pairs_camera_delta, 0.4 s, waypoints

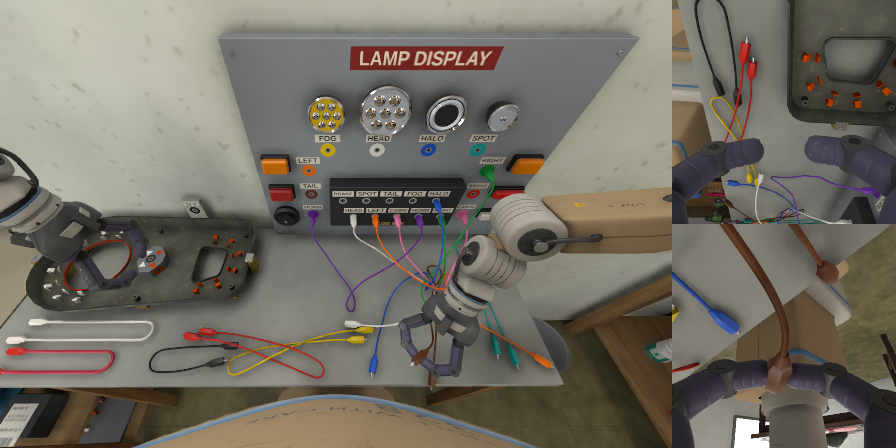R 155 260 476, -35 86 37, 69 50 -52, 8, tips 0 -16 130, 0 8 129. L -350 75 455, 30 58 76, -12 -77 63, 26, tips 0 22 130, 0 -21 130. Base. Head 0 50. Camera 1469, 0 -64 -77

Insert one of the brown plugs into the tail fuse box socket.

R: position x=-16 y=-65 z=+16 rotation rx=-2.7 ry=+19.5 rz=+27.4 grip=-7 thumb thumb_x=+0 thumb_y=+14 thumb_z=-9 index index_x=+0 index_y=-19 index_z=-12 | L: position x=+0 y=+0 z=+0 grip=-1 thumb thumb_x=+0 thumb_y=+0 thumb_z=+0 index index_x=+0 index_y=+0 index_z=+0
